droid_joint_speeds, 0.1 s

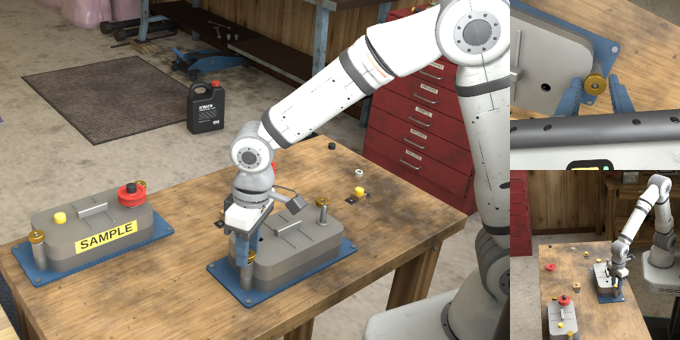R joints -53 18 118 0 44 -168, 326 356 87, 0 0 -100, -66 75 0, 35. Torso joints 491. Base. Camera -397 703 746, 77 -37 -51, -40 -91 6

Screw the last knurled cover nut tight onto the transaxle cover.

[0.00, 0.00, 0.00, 0.00, 0.00, 0.00, 0.80, 0.000, 0.000, 0.000, 0.00]
